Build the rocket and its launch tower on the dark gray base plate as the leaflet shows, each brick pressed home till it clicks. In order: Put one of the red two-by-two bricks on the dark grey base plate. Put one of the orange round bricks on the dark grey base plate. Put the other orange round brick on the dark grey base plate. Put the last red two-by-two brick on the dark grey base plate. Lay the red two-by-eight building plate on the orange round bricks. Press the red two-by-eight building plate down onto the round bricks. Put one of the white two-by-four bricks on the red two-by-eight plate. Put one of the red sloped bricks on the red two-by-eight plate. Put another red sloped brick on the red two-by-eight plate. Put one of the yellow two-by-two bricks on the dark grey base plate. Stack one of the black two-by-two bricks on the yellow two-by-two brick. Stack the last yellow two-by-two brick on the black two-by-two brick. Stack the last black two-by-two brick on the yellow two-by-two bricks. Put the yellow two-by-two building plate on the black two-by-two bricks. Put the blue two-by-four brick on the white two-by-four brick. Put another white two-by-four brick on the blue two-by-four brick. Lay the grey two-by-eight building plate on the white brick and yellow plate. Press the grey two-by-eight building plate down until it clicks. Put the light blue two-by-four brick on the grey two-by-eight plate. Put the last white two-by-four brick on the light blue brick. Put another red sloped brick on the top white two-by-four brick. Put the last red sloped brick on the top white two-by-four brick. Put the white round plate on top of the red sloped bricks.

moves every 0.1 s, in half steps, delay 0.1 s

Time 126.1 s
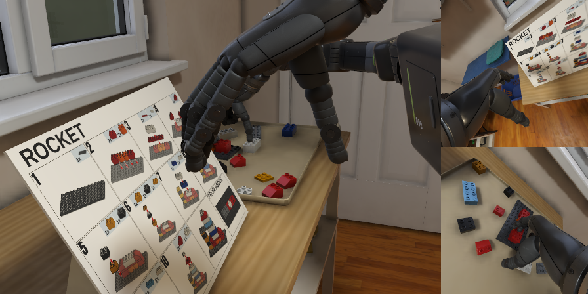C519 R504589525510599495409511540081t515499624i524594626m506595626r490540566l479539559e581545571 L507534341500600500599500489096t515512623i521394624m504394625r487393622l472396602e580534301

R502466499m501500500
R503474500m500499499
hold
hold
hold
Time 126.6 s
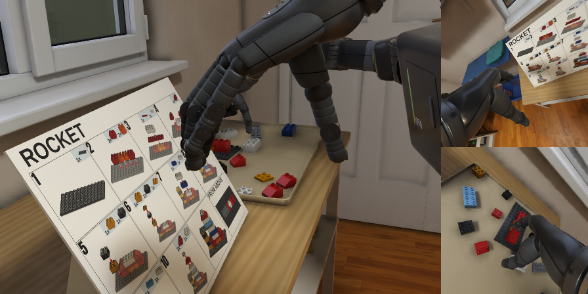C519 R504584525511599495409512540081t515499624i524594626m506596625r490540566l479539559e580543571 L507534341500600500599500489096t515512623i521394624m504394625r487393622l472396602e580534301

hold
R502488514501504502500t500502500m500497500
R499478533501510502500t500508500i500494500m500492500
R498480559501520504500t500512500i500490500m500488500
R496494579502528506500t500511500i500491499m500488500
R498504591504534507500t500511500i500491500m500488500
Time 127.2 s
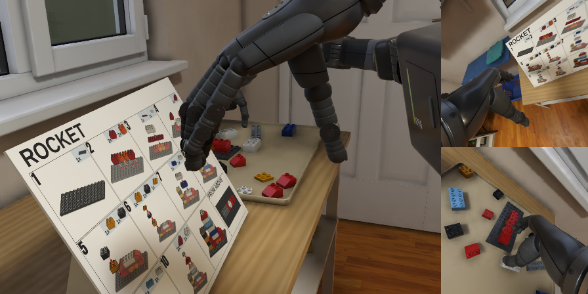C519 R503581532509599495412511547063t515508625i524587626m506586625r490540566l479539559e582542571 L507534341500600500599500489096t515512623i521394624m504394625r487393622l472396602e580534301

R495506593506536508500t500508500i500490500m500495500e531492508
R497506592506538508500t500502500i500495500m500495500
R495506593506538508500t500502500i500496500
R495506590506534508500t500502499i499498499m500497499
R496510585507530505500t500511498i499494499m500494498r500500498l500500498
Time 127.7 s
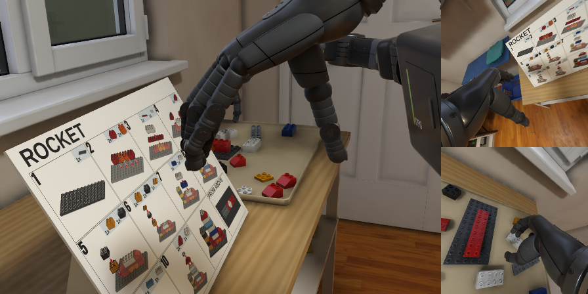C519 R502583554502600497430504571045t515516625i524577626m506576625r490540566l479539559e589541573 L507534341500600500599500489096t515512623i521394624m504394625r487393622l472396602e579534301

R498518562505522503500t500501500i500499500m500499500r500500501l500500501
R498526535m500502501r500500501l500500501
R502522514501504502500r500500501
R501510504i500501500
R503502500
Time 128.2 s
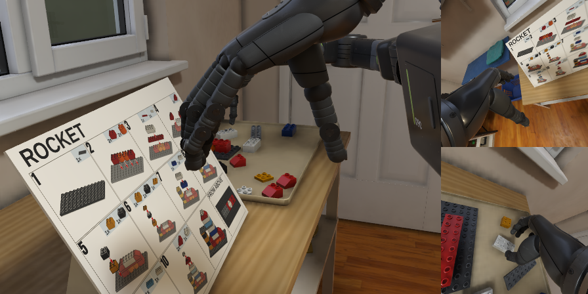C519 R501587565500600499439500580042t515518624i524575625m506576625r490540566l479539560e591542574 L507534341500600500599500489096t515512623i521394624m504394625r487393622l472396602e579534301

hold
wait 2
R500504500500502500500
R500514500502502499500
R500526500
R502530499
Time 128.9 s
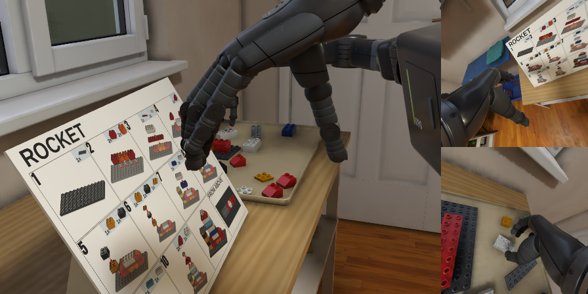C519 R501589565500600500440500580042t515518624i524576625m506576625r490540566l479539560e591543573 L507534341500600500599500489096t515512623i521394624m504394625r487393622l472396602e579534301

R502532499
R502528499t500503500i500497500m500497500
R502520499t500505500i500495500m500495500
R502514499t500505500i500495500m500495500
Rt500505500i500495500m500495500
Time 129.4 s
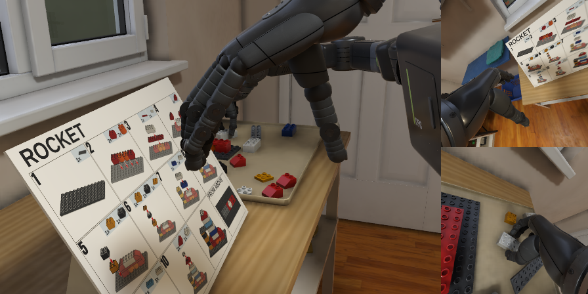C519 R501596565500600500440500580037t515520624i524573625m506573625r490540566l479539560e590544573 L507534341500600500599500489096t515512623i521394624m504394625r487393622l472396602e579534301

R500502500t500504500i500495500m500495500
Rt500504500i500495500m500495500
Rt500501500i500499500m500499500
R503500500t501514497i499495499m500495498r500500498l500500499
R503496500t502526491i498489496m500489495r500500497l501500497
R502480499500504500500t503534487i498484495m499485493r500500497
R498458494500512500500t503532487m499485493r500500497l501501497
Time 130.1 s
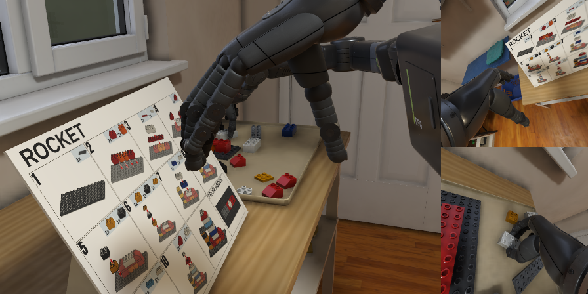C519 R501597565500600500440500580026t515526624i523568625m506568625r490540564l479539558e590544573 L507534341500600500599500489096t515512623i521394624m504394625r487393622l472396602e579534301

R488446471500534500500t503532487i498482494m499483493r500500497e448496489
R479448450500554500500r500500497l500500498
R471460435500568500500r500500497l500500498
R470474434500572500500
R471484435500572500500r500501497l500501498e388492448
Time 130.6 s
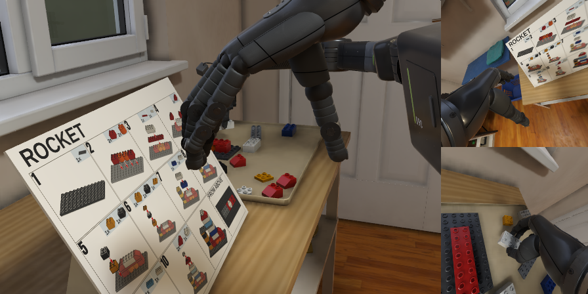C519 R497587558500600500467500594025t516527624i523568625m505567625r490540560l479540555e577545570 L507533341500600500599500489096t515512623i521394624m504394625r487393622l472396602e580534301

R473486437500568500500e398450447
R474484438500564500500e408414444
R474482435500564500500r500501498l500501498e413406435
R476490444500554500500e427430436
R482504457500540500500e448458447
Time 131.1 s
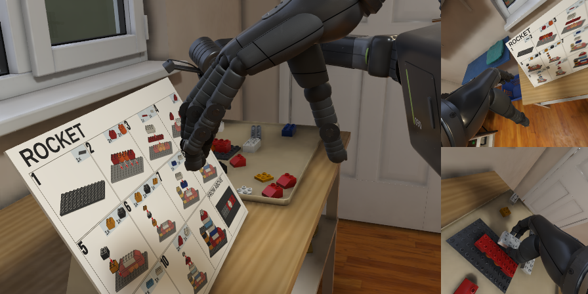C519 R490584542500600500521501598025t516527624i523568625m505567625r490541557l478541552e553533557 L507534341500600500599500489096t515512623i521394624m504394625r487393622l472396602e580534301

R491512477500524500500r499502499e470482468
R497512490e486490483
R500508497e494492492
Re496492495
R501500502
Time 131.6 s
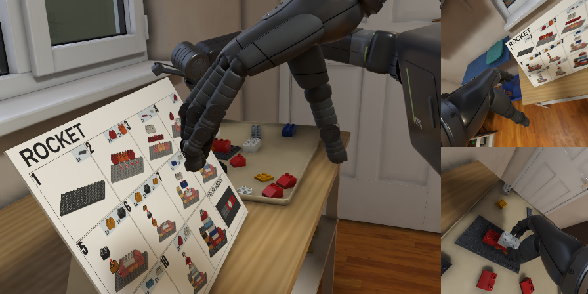C519 R488586536500600500540500592025t516527624i523568625m505567625r489543555l478542551e546527549 L507534341500600500599500489096t515512623i521394624m504394625r487393622l472396602e580534301

Re500488497
hold
hold
R503500500
hold
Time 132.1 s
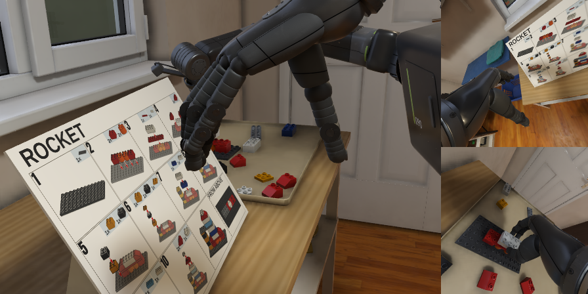C519 R488586536500600500540500592025t516527624i523568625m505567625r489543555l478542551e546525549 L507534341500600500599500489096t515512623i521394624m504394625r487393622l472396602e580534301

hold
Rt502532488
hold
R501500502
R503508500500496500500e497494497
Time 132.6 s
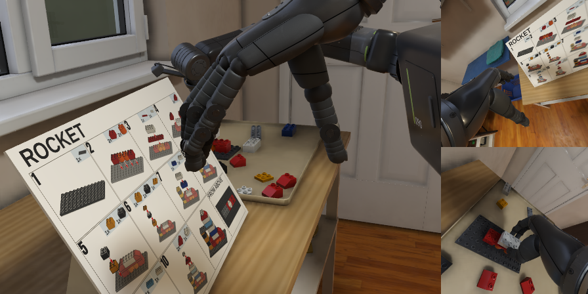C519 R488587536500600500540500592025t515527624i523567625m505567625r489543555l478542551e546525549 L507534341500600500599500489096t515512623i521394624m504394625r487393622l472396602e580534301

R502514499e500492497
R503514497e499490496
R501506502e500492497
R498500504e496496495
R495496504e496496495
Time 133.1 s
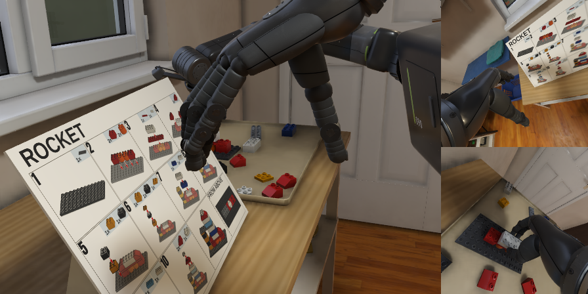C519 R488588536499600500538500592025t515527624i523567625m505567625r489543555l478542551e546523548 L507534341500600500599500489096t515512623i521394624m504394625r487393622l472396602e580534301

R500498500
R506500495
R513500497
R511500504
R502500509
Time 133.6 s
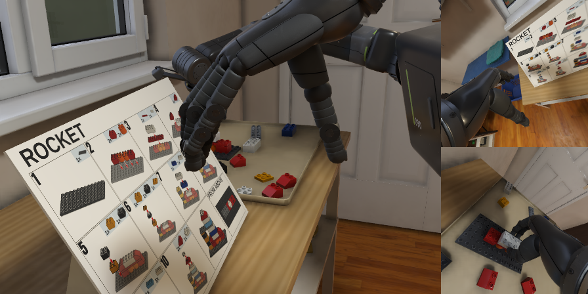C519 R488588535500600500538500592025t515527624i523567625m505567625r489543555l478542551e545523548 L507534341500600500599500489096t515512623i521394624m504394625r487393622l472396602e580534301

R492502509
R494508502
R503514497
R506520495
R507526496
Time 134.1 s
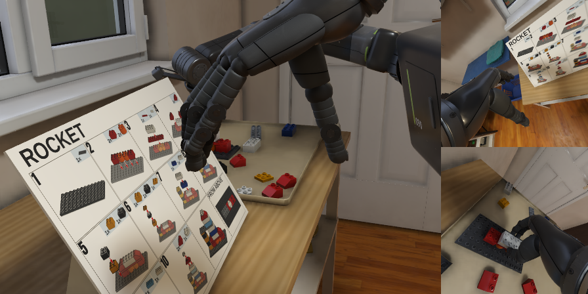C519 R488589536499600500538500592025t515527624i523567625m505567625r489543555l478542551e545523548 L507534341500600500599500489096t515512623i521394624m504394625r487393622l472396602e580534301

R506530498
R506528498
R506526498
R506522498
R503514497
R502508499
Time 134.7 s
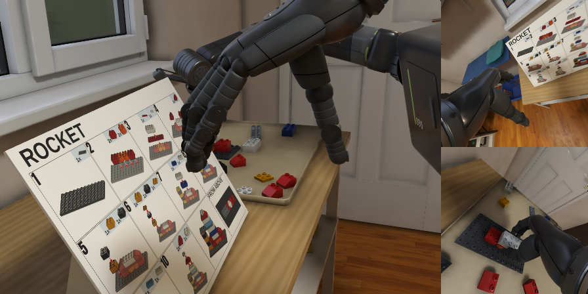C519 R488590536499600501538500592025t515527624i524567625m506567624r489543555l478542551e545524548 L507534340500600500599500489096t515512623i521394624m504394625r487393622l472396602e579534301

R502502499
R502500499
R502500499t504532487i498483495
hold
hold
hold
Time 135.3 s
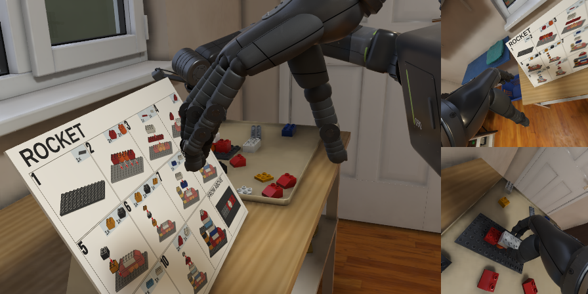C519 R488589536500600500538500592025t515527624i523567625m505567625r489543555l478542551e545524548 L507534341500600500599500489096t515512623i521394624m504394625r487393622l472396602e579534301

R503498500t502522493i499489497m500489496
Rt500505499i500497499m500497499
Rt500499500i500501500m500501500
R501496502t500499500i500502500
Rt500499500i500502500m500502500
R501490502t500498500i500502500m500502500
R503472500t500493500i500506500m500507500r500499502l500499501e502480496
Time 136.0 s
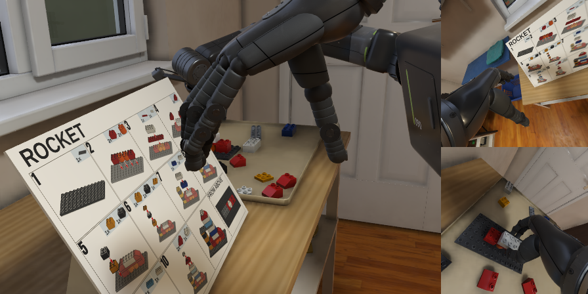C519 R488589536500600500538500592031t515524624i524570625m506570625r489543555l478542551e545524548 L507534341500600500599500489096t515512623i521394624m504394625r487393622l472396602e580534301

R505452493500496500500r501496504l501497503e508456494
R520446465500488500500m500504500r500499505l500499504e508448491
R537458429500478500500t500499500r500499503l501499503e507444486
R551478402500470500500m501500500r500501505l500501504e501454483
R556496393500466500500l501499504e492472481
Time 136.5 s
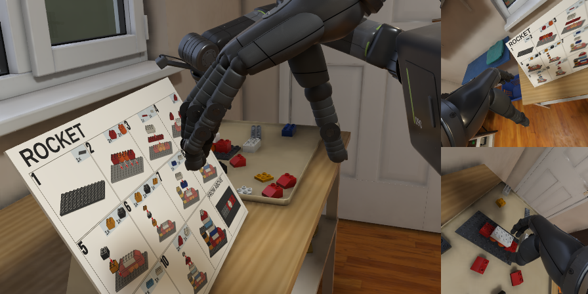C519 R492580527499600500529500596043t515517624i524575625m506576625r490541561l478540555e547515547 L507533341500600500599500489096t515512623i521394624m504394625r487393622l472396602e580534301

R557506391499462498500l501499504e487484475
R555508391499458498500r500500502e483472465
R556508390499454498500e479462450
R559508390500454500500r500499501e476466447
R557508391500456500500r500499501
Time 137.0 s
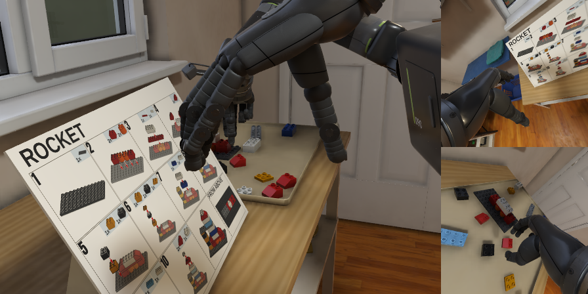C519 R505581501500600500496499600043t515518624i524575625m507576625r490541565l479539559e544507539 L507534341500600500599500489096t515512623i521394624m504394625r487393622l472396602e580534301

R556508393499456498500
R555508391499458498500
R557508391497460500500
R554508397497466500500e467494415
R549510406499472498500
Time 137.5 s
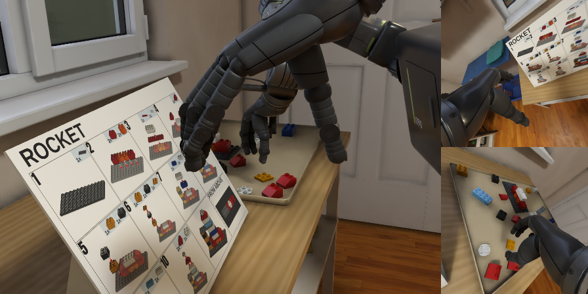C519 R518584475499600500462500593043t515518624i524575625m507576625r490540566l479539559e536504524 L507534341500600500599500489096t515512623i521394624m504394625r487393622l472396602e580534301

R535518433500482500500
R522526461500490500500
R510522487
R505512496499498498500
R503504500
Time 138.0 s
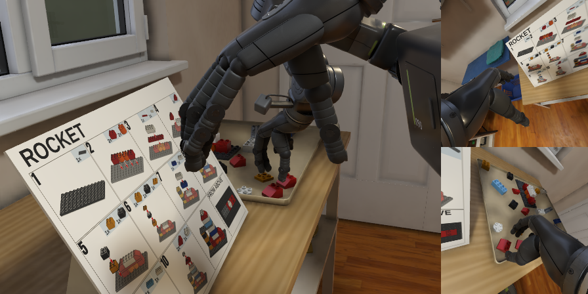C519 R524588463499600500452499588043t515518624i524575625m507576625r490540566l479539559e530506509 L507534341500600500599500489096t515512623i521394624m504394625r487393622l472396602e579534301

hold
hold
hold
R500506503
R500514503498500501500
R501526502
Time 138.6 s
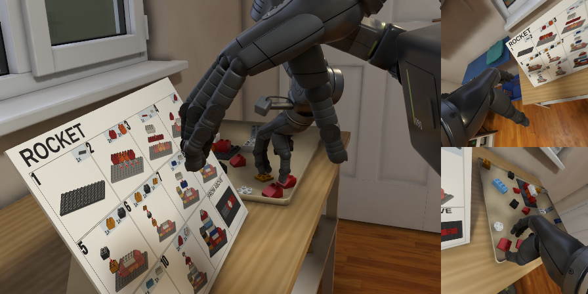C519 R524589463500600500452500588043t515518624i524575625m507576625r490540566l479539559e530507509 L507534341500600500599500489096t515512623i521394624m504394625r487393622l472396602e579534301

R501532502
R503534500
R501530502t500503500i500498500m500498500
R501522502t500505500i500495500m500495500
R501514502t500505500
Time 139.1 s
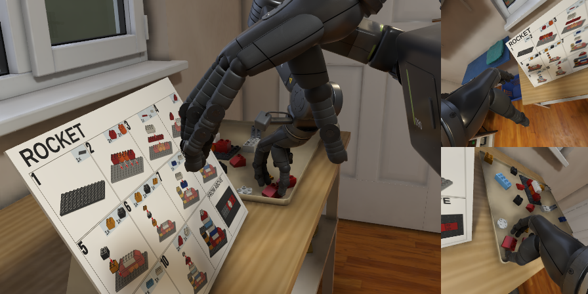C519 R523596463500600500452500588042t515518624i524575625m507575625r490540566l479539559e528511508 L507534341500600500599500489096t515512623i521394624m504394625r487393622l472396602e579534301

Rt500505500i500496500m500495500
R503502503t500504500i500496500m500495500
Rt500504500i500496500m500495500
Rt501500500i500495500m500498500
R501500502t501506498i500498499m500498499
R501496502t502520495i499493498m499492497r500500498l500501498
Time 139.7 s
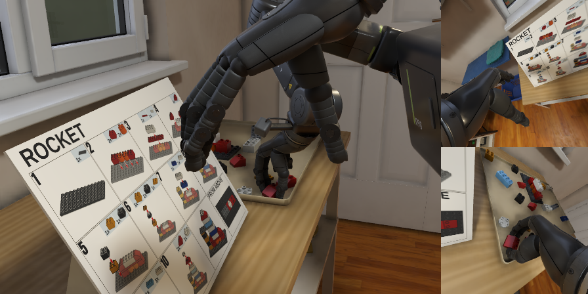C519 R523598463500600500452500588029t515524625i524568625m507568625r490540566l479539559e527513508 L507534341500600500599500489096t515512623i521394624m504394625r487393622l472396602e579534301

R501480507500494500500t503532489i498487496m499487495r500500497l501500497
R496460519500484500500t503533488i498484496m499485494r500500497l501500497
R483458551500462500500i498483495m499483494r500500497l501500497e536458577
R472468581500440500500r500500497e556460623
R468480595500424500500t503532487r500500497l500500498e575476648
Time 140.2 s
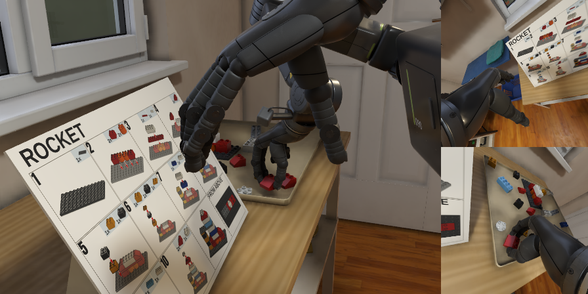C519 R522593466500600500442500582025t515527624i524568625m506567625r490540562l479539556e531508514 L507534340500600500599500489096t515512623i521394624m504394625r487393622l472396602e579534301

R471484593500420500500m500484493r500500497l500500498e593490657
R473486583500418500500
R475486576501418502500r500501497l500501498e624540657
R477488572500418503500e638580651
R477490575501418502500e642594628
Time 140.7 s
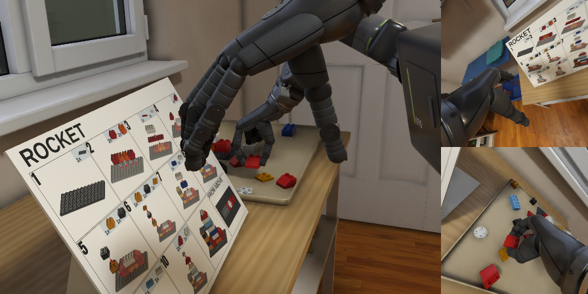C519 R515590487501600500405501532025t515527624i524568625m507567625r490540558l479539553e553508550 L507534341500600500599500489096t515512623i521394624m504394625r487393622l472396602e580534301

R477490575500422500500e635580595
R479490568500424500500r499501499l500501499e613550559 Le503498500
R480490564498430501500
R479490559500432503500
R479488559500436503500r500502499l500501500
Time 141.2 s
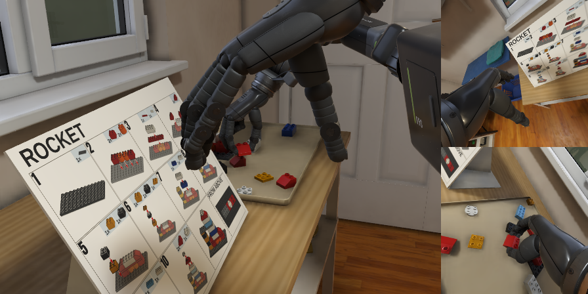C519 R510588503501600500405501470025t515527624i524568625m507567625r490542556l478541551e582523570 L507533341500600500599500489096t515512623i521394624m504394625r487393622l472396602e580534301

R478488561500436503500e523526512
R478488563501436502500e508532506 Le496502501
R477490572500434500500e493534501
R472486581500430500500
R475492579498436501500
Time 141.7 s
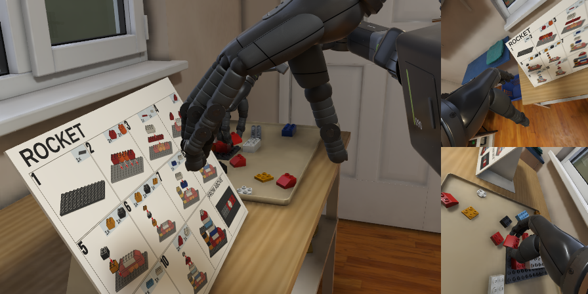C519 R504586518500600500432501427025t515527624i524567625m507567625r490543556l478542551e587530573 L507533341500600500599500489096t515512623i521394624m504394625r487393622l472396602e579534301

R479504562500448503500
R488514539500468500500
R494514518500484500500
R500508506
R503504500
